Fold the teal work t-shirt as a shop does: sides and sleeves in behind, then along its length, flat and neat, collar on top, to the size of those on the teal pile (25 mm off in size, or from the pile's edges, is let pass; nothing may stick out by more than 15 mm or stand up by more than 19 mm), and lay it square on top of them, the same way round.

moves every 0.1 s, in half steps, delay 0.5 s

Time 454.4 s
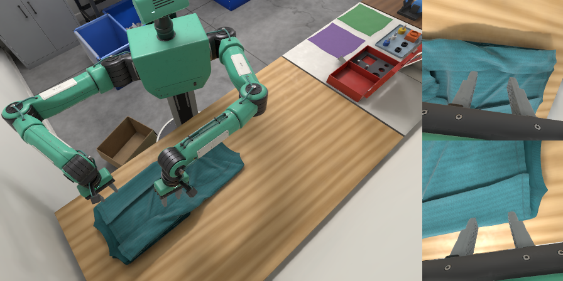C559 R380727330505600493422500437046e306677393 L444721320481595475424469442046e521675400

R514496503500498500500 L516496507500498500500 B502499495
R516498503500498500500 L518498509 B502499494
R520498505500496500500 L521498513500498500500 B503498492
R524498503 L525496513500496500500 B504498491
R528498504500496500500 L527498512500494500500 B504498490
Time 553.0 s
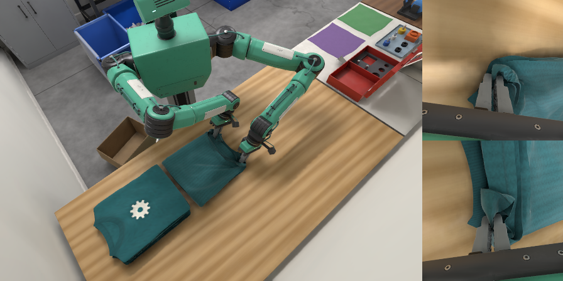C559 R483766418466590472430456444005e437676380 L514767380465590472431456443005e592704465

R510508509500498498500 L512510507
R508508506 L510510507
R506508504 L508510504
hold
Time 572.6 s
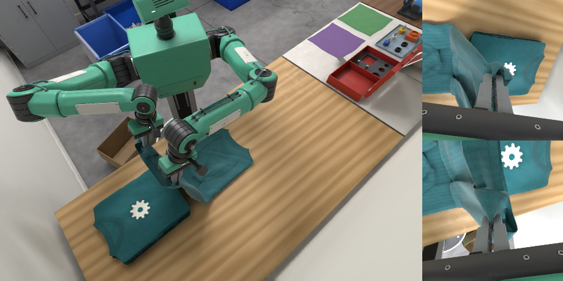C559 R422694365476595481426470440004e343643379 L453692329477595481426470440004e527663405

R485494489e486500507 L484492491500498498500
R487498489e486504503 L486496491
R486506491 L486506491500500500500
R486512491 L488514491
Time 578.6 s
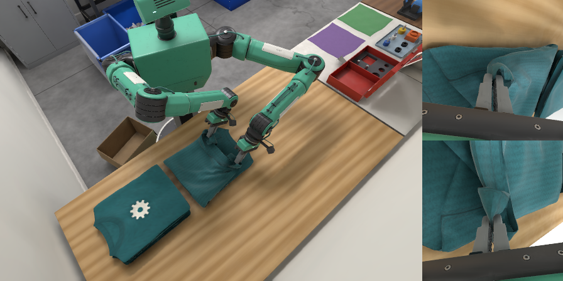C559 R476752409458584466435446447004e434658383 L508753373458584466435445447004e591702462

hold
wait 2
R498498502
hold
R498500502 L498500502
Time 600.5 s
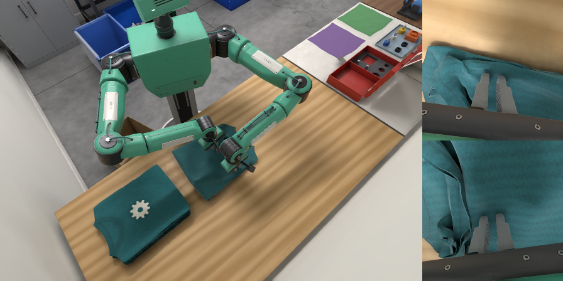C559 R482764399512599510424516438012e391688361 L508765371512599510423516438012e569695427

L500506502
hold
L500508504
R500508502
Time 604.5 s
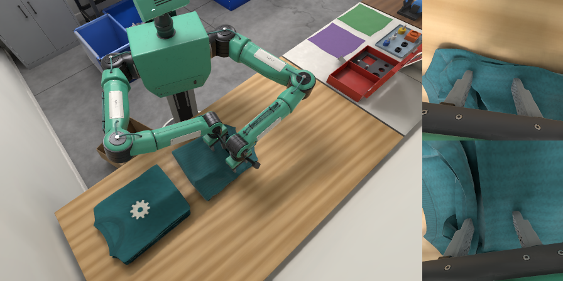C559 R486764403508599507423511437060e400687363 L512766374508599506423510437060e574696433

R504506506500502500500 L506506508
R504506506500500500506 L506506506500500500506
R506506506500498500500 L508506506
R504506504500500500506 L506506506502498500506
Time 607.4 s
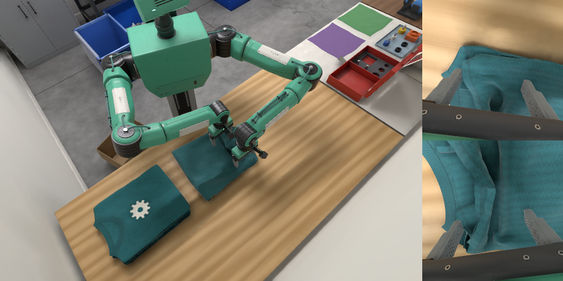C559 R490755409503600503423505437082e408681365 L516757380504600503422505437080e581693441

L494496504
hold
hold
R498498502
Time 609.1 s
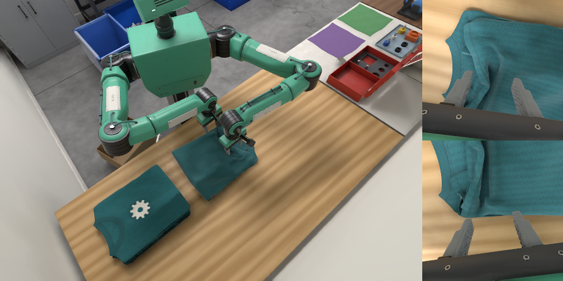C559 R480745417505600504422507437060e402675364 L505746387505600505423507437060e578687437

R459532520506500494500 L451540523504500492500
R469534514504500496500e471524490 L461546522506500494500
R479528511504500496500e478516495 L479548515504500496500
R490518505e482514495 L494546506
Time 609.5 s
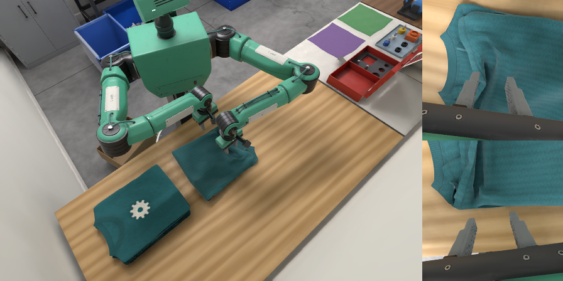C559 R474747421505600504422507437050e400675363 L500748388507600505423509437040e575688433

R494510504 L498540504
R496506502500500498500 L498528500
L500514502
hold
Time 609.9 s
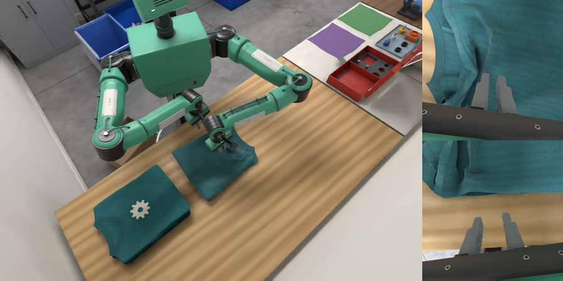C559 R466754426509599508423512438030e394681362 L491756392512599510423515438012e567692425

hold
L498498500
hold
hold
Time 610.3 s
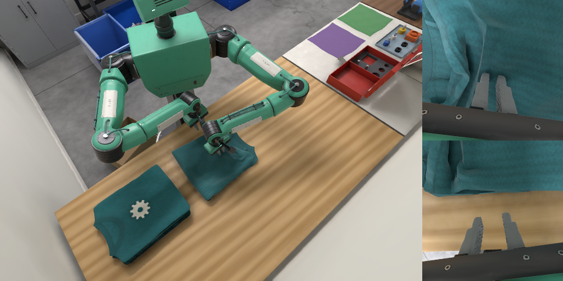C559 R465757426511599509423514438030e392683361 L490765392513599510423516438012e566697424

hold
L500500502
L500504502
L500506502
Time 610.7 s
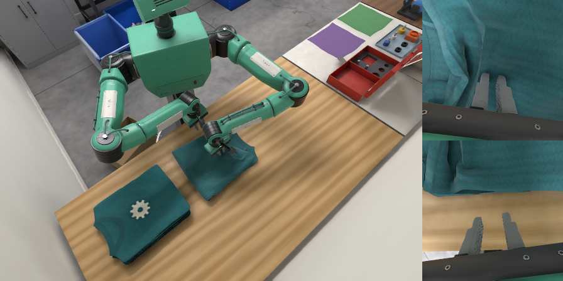C559 R465757426511599509423514438030e391683361 L490765392513599510423516438012e566698425

L500504502
L500504502
L500504502
L500504502
L500506502
hold
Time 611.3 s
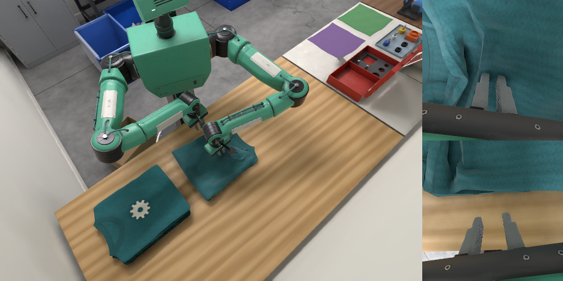C559 R465757426511599509423514438030e391683361 L490766392513599510423516438012e566698425

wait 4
L500506504500500500506
L504506506
L504506506498500502507
L506506506
L506506506500500502507
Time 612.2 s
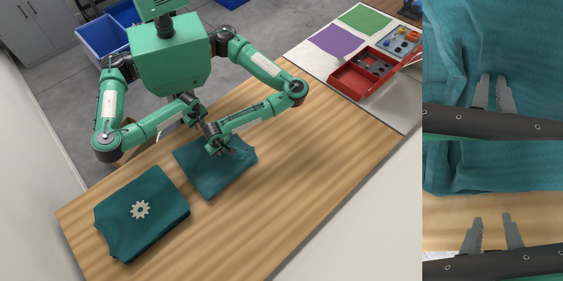C559 R465757426511599509423514438030e391683361 L490767392513599510423516438012e566698425

L506504506500500502500
L504506506500500502506
L506506508498500502500
L506506508498500502506
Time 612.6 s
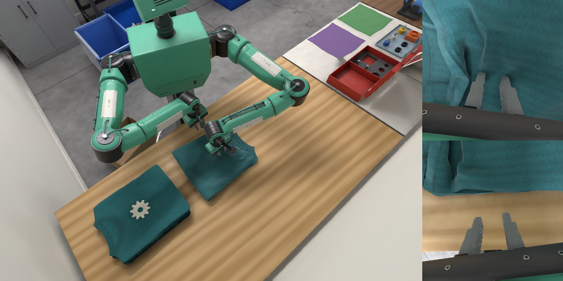C559 R465757426511599509423514438030e391683361 L491766393511599508423514438024e567698426

L506506508
L506506508500500500506
L506506508500500500500
L506506508500500502506
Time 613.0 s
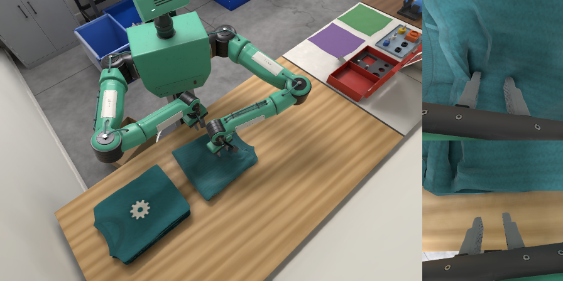C559 R465757426511599509423514438030e391683361 L492766394509599507422512438036e569698428

L506506508
L506508508500500500506
L506506508
L506506508500500500507
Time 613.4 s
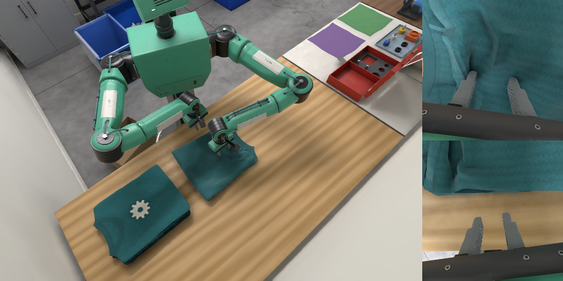C559 R465757426511599509423514438030e391683361 L493766395508600505422509438048e571699430

L508506508
L506506508500500498506
L506506508502500498500
L506506506502500500506
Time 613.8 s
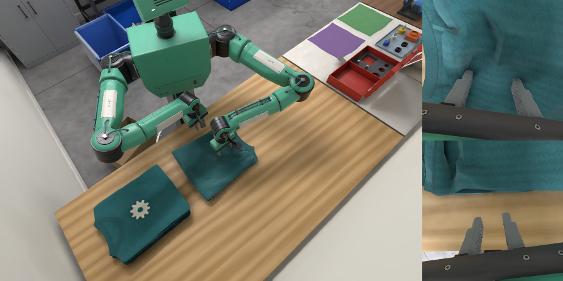C559 R465757426511599509423514438030e391683361 L494766396506600504422507438060e573699432

L506506508
L506508508500500500506
L508506508
L506506508500500498506
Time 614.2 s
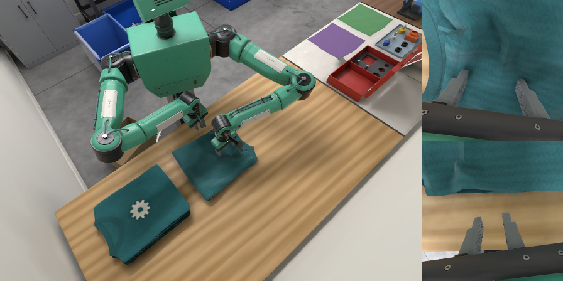C559 R465757426511599509423514438030e391683361 L495766397505600503422506437073e575699434

L506506508
L506506506502500498506
L508506508
L506506508502500498506
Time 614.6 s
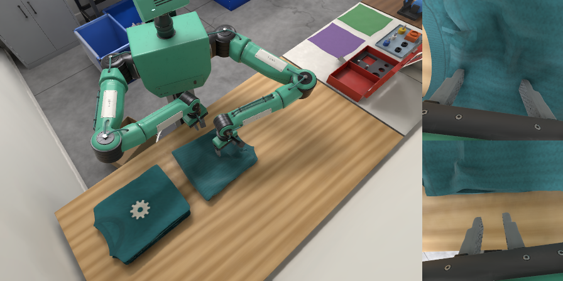C559 R465757426511599509423514438030e391683361 L497767398503600502422504437084e577699436

L506506508
L506506506500500498506
L508506508
L506506508502500498500
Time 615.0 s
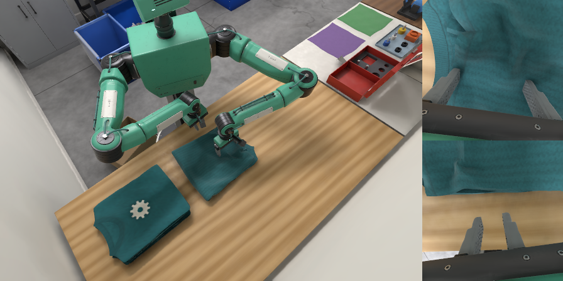C559 R465757426511599509423514438030e391683361 L498767399503600502422503437096e578699438

L504506506
hold
L502506504
hold
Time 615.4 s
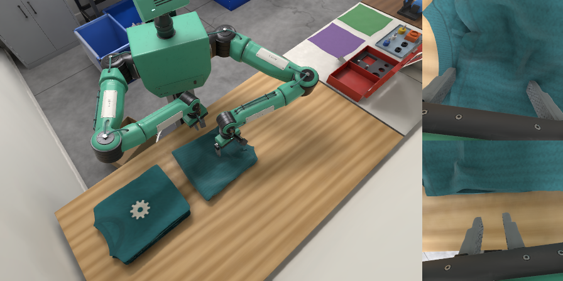C559 R465757426511599509423514438030e391683361 L499767400502600501422502437108e579699440

hold
R500490502 L502494504
R502480502 L504480504
R504472502 L504464500
R510470503496500502515 L506450494500500498477
R526470496492500504500 L519444479500500496500
R543474486490500503500 L532442466500500496500
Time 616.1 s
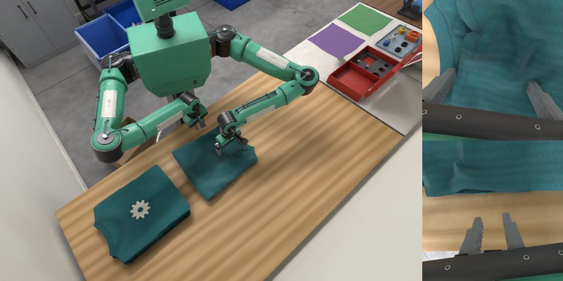C559 R465757426511599509423514438030e391683361 L499767400502600501422502437108e580699441

R555478479490500503500 L539446456498498496500
R558476473490500501515 L539450454496498494475
R552476471492500502500 L535458458
R544476472494500502500 L528466466496500496500
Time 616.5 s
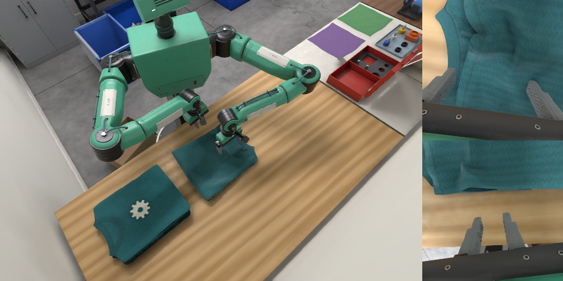C559 R466752426511599508423513438040e393680362 L500760399503600501422503437104e580696441

R535480478496500502500e512494503 L519476475e500482500
R525486483496500500500e514486507 L513484483
R510492493 L505492490498500498500
R502496498
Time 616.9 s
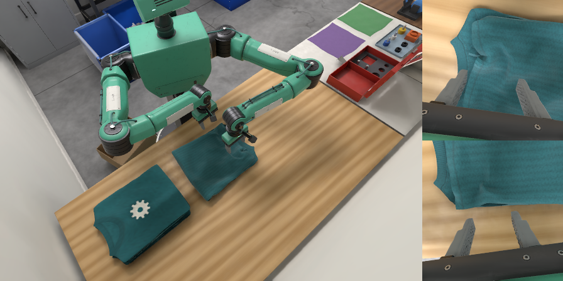C559 R477747422508600501423507437060e403674364 L509749390506600500423505437064e581689442

hold
L498498502
hold
hold
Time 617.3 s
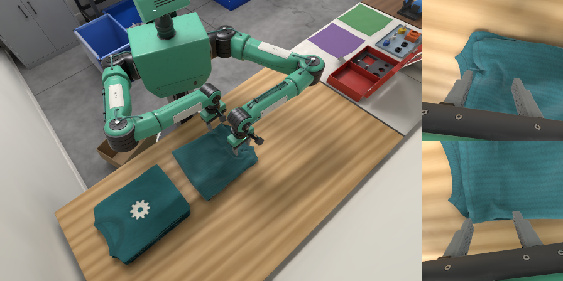C559 R485743417507600498423504437060e407671366 L514743384508600499423505436060e582686442

hold
hold
R496498502
hold
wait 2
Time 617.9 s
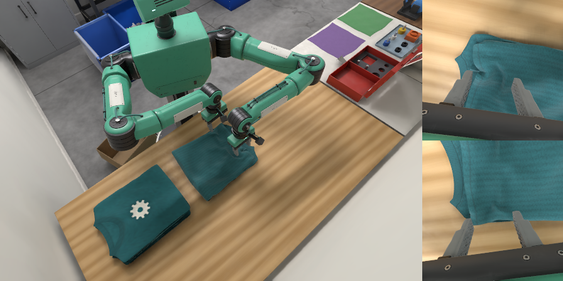C559 R486742416507600497423503437060e408671366 L514743384508600498423505436060e582685442

R486498497498500500520 L490496493498500500520
R474496492 L483494485
R461492486498500498500 L473490474496500498500
R451492483496500498500 L466488464492502498500
R439490478494500496500 L459488456490502497500
R433490476494500496500 L455488451490500497500
R431492474494502498500 L453488451490500497500
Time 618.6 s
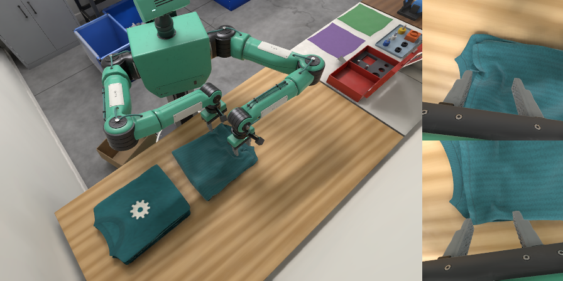C559 R485742416507600496423503437066e407670366 L514743383508600498423505436071e581685442

R432494472494502498500 L451490451490500497500
R431496474494500498500 L453494451490502497500
R429498474494500498520 L451496453490502497520
R430498472492500496500e411494507 L451498453490500495500
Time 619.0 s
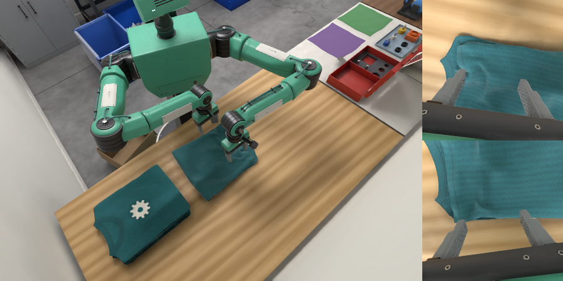C559 R475741412509599494423503437080e396669364 L507741376510599493422503437080e576685435

R432498472492500496500 L451498453492500496500
R431496474494500498500 L451496453492500498500
R433498474494500498500 L452498457492500498500
R441498477494500498500 L456498459492502498500
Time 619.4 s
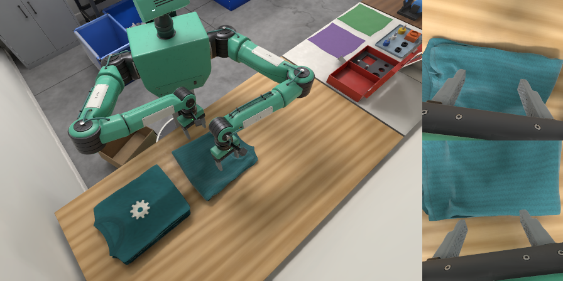C559 R461740406511599489422502437080e379667362 L497740365511598486422500437080e567684425

R449498479494500498500 L460498466492502498500e457496473
R463498486496500498500 L469498474e469494482
R475498491 L481498485496500500500
R488498497498500500500 L492498494
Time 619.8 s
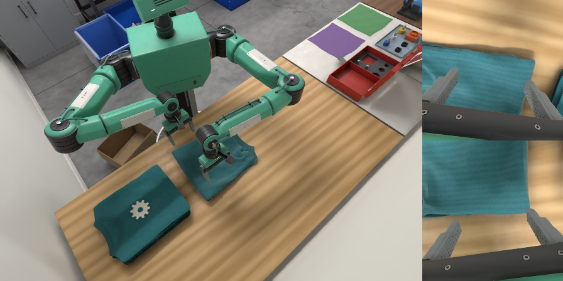C559 R446740400514598484422501437100e359667364 L487739354514597481422499437100e556684416

R498498500
hold
hold
hold
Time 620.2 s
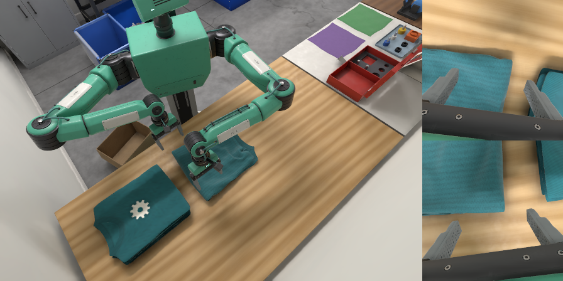C559 R434739395516597481422500437100e343669369 L478739346516596476422497438100e547683410

hold
hold
R504498502 L502498502
L504498502
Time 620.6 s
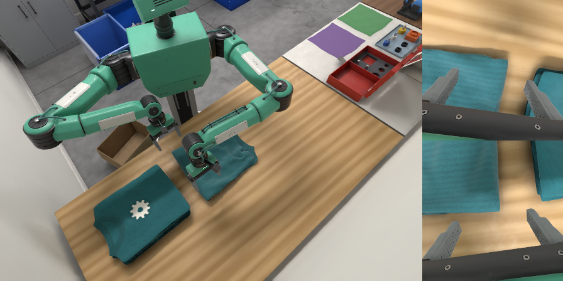C559 R432740394516597480422500437100e340669370 L477739345516596475422497438100e546683409

R504498502
L502498504
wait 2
B499502500
B496509500
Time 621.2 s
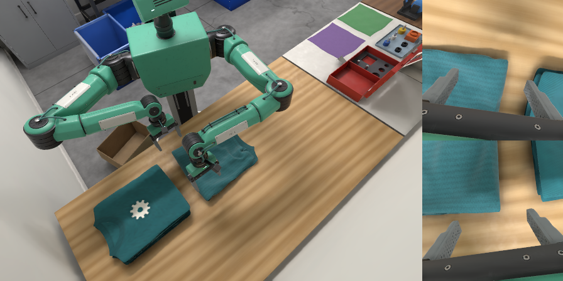C559 R433739394516597480422500437100e340669370 L477739345516596475422497438100e546683409

R502498504 B492520500
B488531500
B484540501
B481547501
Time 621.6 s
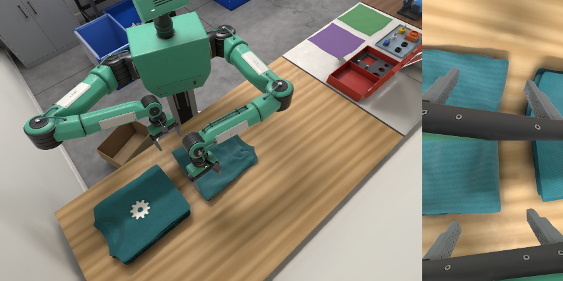C559 R433739394516597480422500437100e340669370 L477739345516596475422497438100e546683410

B479553500
B477558500
B476561501
B475562501
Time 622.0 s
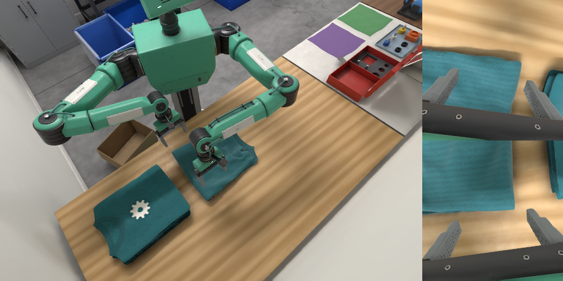C559 R441739400517597480422500437100e347669375 L485739352516596475422497438100e553683415

B476562500
B477559500
B478554501
B480548501
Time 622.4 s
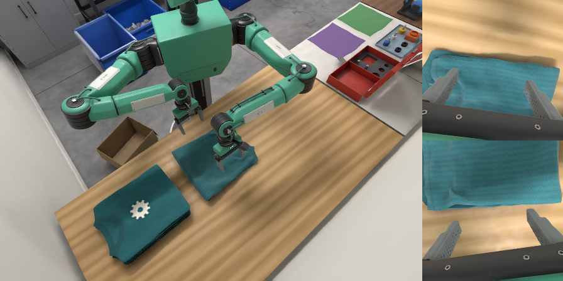C559 R461740416516597480423500437100e366669390 L505739368516596475422497438100e571683430

B484541500
B487532500
B491522501
B495512500
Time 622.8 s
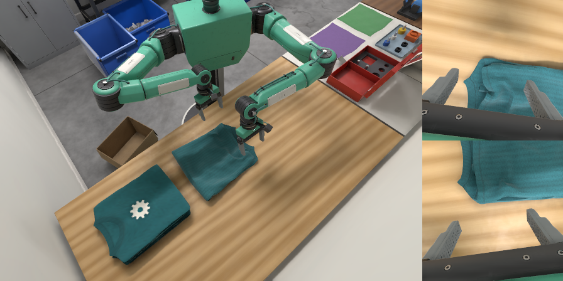C559 R484739434516597480423500437100e388669408 L528739386516596475422497438100e594683448

hold
hold
hold
hold
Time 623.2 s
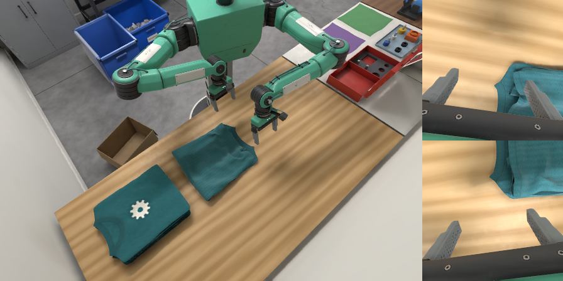C559 R498739446516597480423500437100e404669420 L542739397515596475422496438100e609683461

hold
hold
hold
hold
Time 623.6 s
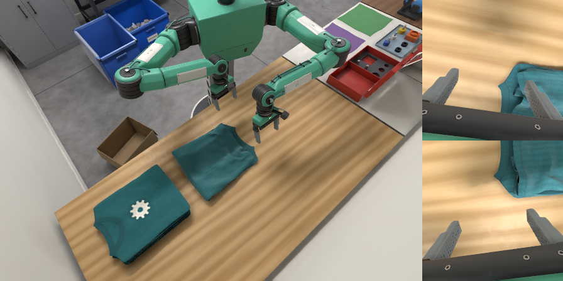C559 R498740446516597480423500437100e406669422 L543739398516596475422497438100e611683463

R495500490502500502460 L488500495502500502460
R489502477504500502500 L477504489504500502500
R480508463506500504500 L461510480508500504500
R475514450508500506500 L450514471510500507500
